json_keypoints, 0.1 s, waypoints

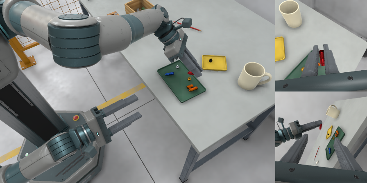R 540 341 161, 16 98 -9, 25 -13 -96, 70. L 584 619 146, 62 24 -74, 51 -85 15, 14. Camera 845 144 771, -47 33 -82, 67 74 -8
{"right": {"points": [520.6, 222.6, 171.5, 529.0, 346.2, 204.6, 551.8, 334.8, 117.8]}, "left": {"points": [509.7, 590.0, 235.6, 593.0, 605.1, 148.9, 575.8, 633.8, 143.9]}}

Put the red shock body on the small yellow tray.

{"right": {"points": [520.0, 211.1, 171.7, 527.1, 334.8, 204.7, 550.2, 323.6, 118.0]}, "left": {"points": [513.7, 658.1, 224.9, 585.5, 690.7, 134.0, 573.2, 706.4, 132.0]}}
